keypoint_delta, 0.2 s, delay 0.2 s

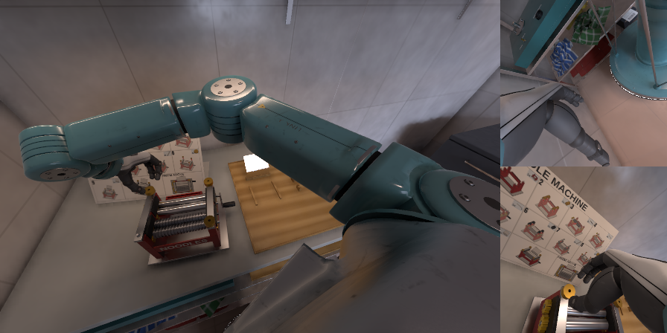R -287 361 302, 0 100 0, 24 0 97, 37, tips 15 21 124, 23 73 126, 6 73 125. L -222 748 -339, 5 89 -46, 42 -43 -80, 96, tips 15 12 123, 21 -106 124, 4 -106 125. Base. Head -41 45. Camera 1357, 0 70 71, 100 0 0

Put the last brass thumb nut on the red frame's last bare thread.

R571457529504500494498500504t500499500i500501500m500501500 L500500500t500500500 B500500500 E501500
